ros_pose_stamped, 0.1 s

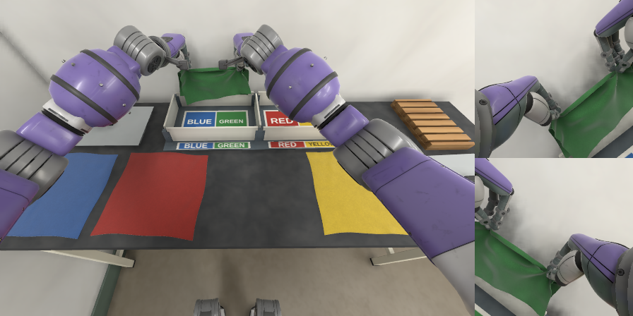R 749 -5 168, 47 8 -88, 87 15 48, 0, tips 17 38 124, 21 52 126, 3 45 124, -13 47 121. L 746 163 168, 47 -6 -88, -87 11 -47, 0, tips 15 -43 123, 22 -52 126, 7 -50 124, -12 -47 122. Base. Head 0 54. Camera 170 0 468, 58 0 -81, 0 -100 0
right_pose: {position: {x: 0.7491, y: -0.0052, z: 0.1685}, orientation: {x: 0.626, y: 0.740, z: 0.187, w: 0.159}}
right_gripper: {position: 0.0000}
right_thumb: {thumb_x: 0.0171, thumb_y: 0.0380, thumb_z: 0.1236}
right_index: {index_x: 0.0214, index_y: 0.0515, index_z: 0.1260}
right_middle: {middle_x: 0.0028, middle_y: 0.0450, middle_z: 0.1242}
right_ring: {ring_x: -0.0126, ring_y: 0.0468, ring_z: 0.1215}
left_pose: {position: {x: 0.7461, y: 0.1633, z: 0.1683}, orientation: {x: -0.640, y: 0.728, z: -0.183, w: 0.163}}
left_gripper: {position: 0.0000}
left_thumb: {thumb_x: 0.0150, thumb_y: -0.0433, thumb_z: 0.1228}
left_index: {index_x: 0.0220, index_y: -0.0515, index_z: 0.1261}
left_middle: {middle_x: 0.0067, middle_y: -0.0499, middle_z: 0.1244}
left_ring: {ring_x: -0.0124, ring_y: -0.0471, ring_z: 0.1219}
base: {forward: 0.0000, left: 0.0000, turn_left: 0.000}
head: {pan: 0.001, tilt: 0.949}

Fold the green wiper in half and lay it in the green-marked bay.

right_thumb: {thumb_x: 0.0199, thumb_y: 0.0728, thumb_z: 0.1056}
right_index: {index_x: 0.0182, index_y: 0.0254, index_z: 0.1127}
right_middle: {middle_x: 0.0056, middle_y: 0.0369, middle_z: 0.1192}
left_pose: {position: {x: 0.7460, y: 0.1633, z: 0.1685}, orientation: {x: -0.640, y: 0.728, z: -0.183, w: 0.163}}
left_thumb: {thumb_x: 0.0196, thumb_y: -0.0747, thumb_z: 0.1050}
left_index: {index_x: 0.0187, index_y: -0.0278, index_z: 0.1142}
left_middle: {middle_x: 0.0052, middle_y: -0.0400, middle_z: 0.1192}
base: {forward: -0.0001, left: 0.0000, turn_left: 0.000}
